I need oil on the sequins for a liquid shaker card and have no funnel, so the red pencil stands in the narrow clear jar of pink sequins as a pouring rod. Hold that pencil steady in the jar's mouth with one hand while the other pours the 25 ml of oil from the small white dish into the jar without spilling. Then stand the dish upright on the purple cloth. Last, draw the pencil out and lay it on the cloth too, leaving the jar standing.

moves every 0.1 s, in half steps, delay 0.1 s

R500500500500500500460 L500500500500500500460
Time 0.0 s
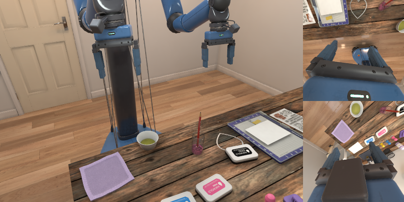C530 R479560390506599490600494498094e444532463 L568577450506599487401504484094e534547526

R501500502499510498460 L498498499500502500460
R502500506501526496460 L496494493499506502460
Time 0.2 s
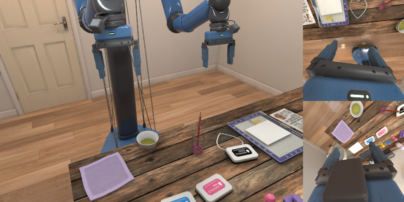C530 R479560390506599490600493497094e444532463 L568578450506599487401504484094e534547526

R502502512502544493500 L494488487497508503500
R503504516503560491500 L493486483495510504460
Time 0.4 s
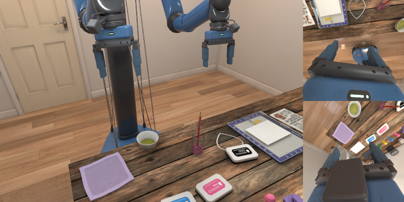C530 R479561391507599489598491484090e444532464 L567577449504599486401502486083e534547526

R505504517503570489460 L491482478493514504464
R506504519505576488472 L489480472494518506500
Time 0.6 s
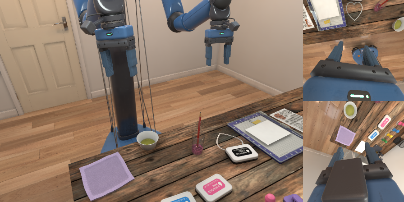C530 R480561392508599489591488460061e444534465 L566575447502599484400501491054e534546525

R504504520507576488500 L486476469492520507500
R503506518507576488500 L485472465490522507500
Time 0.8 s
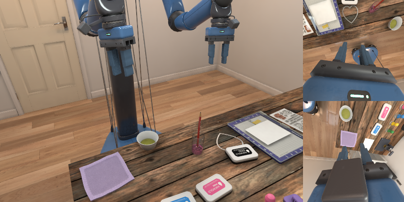C530 R480562395509599488574485435040e444536467 L565573444498598481400498498040e535545523

R503504518507576488500 L485472463490524507500
R503504518507576488500 L484472461488524508500
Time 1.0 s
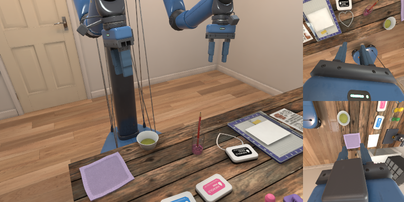C530 R481562396511599487552483416040e443537469 L563570440494597478400495507040e536543521

R503504518506576486500 L484472461487524506500
R504504520508576485500 L484470461487524506500
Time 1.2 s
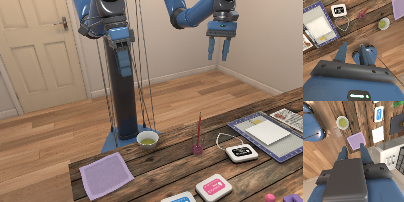C530 R481563398512598486525484405040e443539471 L561567435489596474402493517040e537541518

R504504520508576485500 L484470461488522508500
R504504520508576485500 L484470461485522507500
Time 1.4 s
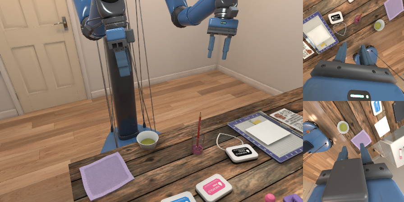C530 R482563401513598485495486401040e442541473 L559563431484594471404492526040e538539516

R504504520510576484500 L484470461485522507500
R503504518512576484500 L485470463485522507500
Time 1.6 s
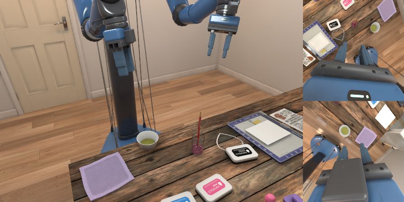C530 R482564403514598484466490407040e441542475 L557560426479592467407491535040e539537514

R504504520512576484500 L485468463485522507500
R504504520512574484500 L485470463485520505500
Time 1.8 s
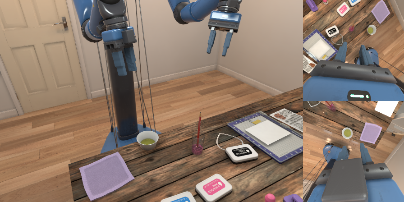C530 R483564405516597484440497420040e441544477 L556557422474590465410491543040e540535511

R502504520512574484500 L484470461485520505500
R501504518512576484500 L484468461483520505500
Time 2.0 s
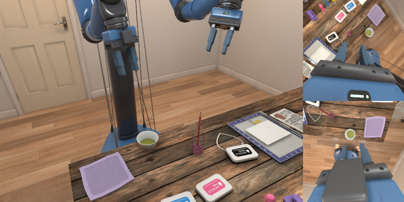C530 R483565407517597483420504440040e440545478 L554554418469587462414492550040e541532509

R503502518512576484500 L483468463483518505500
R504502520513574481500 L485470463483518505500
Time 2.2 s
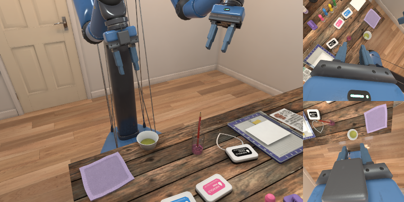C530 R483565409518597482406511467040e440546480 L552550413464584459418493557040e542529507

R502502520513574481500 L486474467485516505500
R502504520516574483500 L487476471487514504500
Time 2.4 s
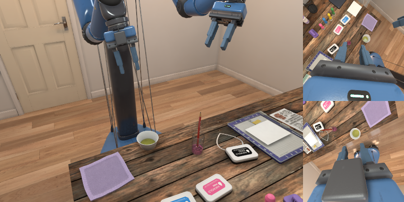C530 R484565411520596481402519495040e439548482 L550547409460580456423496563040e543527505

R504502520516572483500 L488478474489512503500
R504502520515570481500 L492482480490510503500
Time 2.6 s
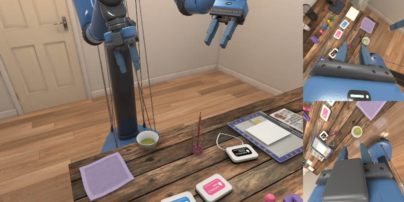C530 R484566413521596481406525523040e438549484 L549545406456578455426497567040e544524503

R501502516512560484500 L493486485492506502500
R500500513509546489500 L497490489494504502500
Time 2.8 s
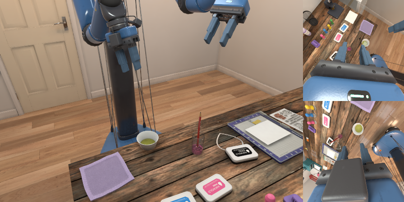C530 R485566415523595480417530548040e438550486 L548543404454576454428499570040e544522501

R500500508506526494500 L498492492496504501500
R501500502503510497500
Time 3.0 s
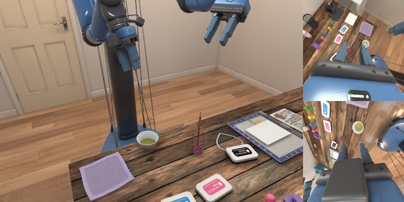C530 R485566416523595480427531560040e437551488 L547542403453575453429500571040e544521501

L500500500
hold
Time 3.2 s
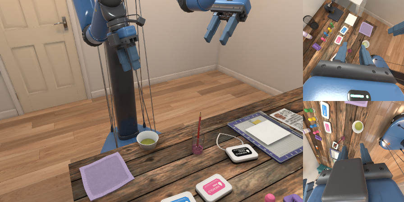C530 R485566416523595480428531562040e437551488 L547542403452574453430500571040e545520500

hold
R501502502 L499502502
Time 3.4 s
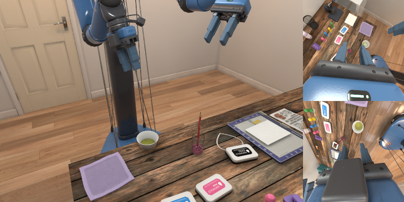C530 R485566416523595480428531562040e437551488 L547542403452574453430500571040e545521500

R501510502e500510500 L499508502e501512502
R498520501e500522500 L500518500e500522500
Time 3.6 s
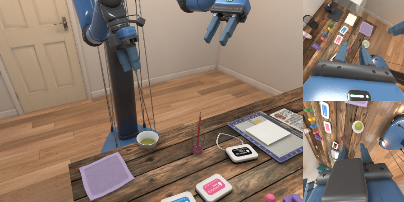C530 R485567416524595480428531562040e437551488 L547542403452574453430500571040e545521501

R498528501e500530500 L500528500e500532500
R500536500e500536500 L499536498e500538500
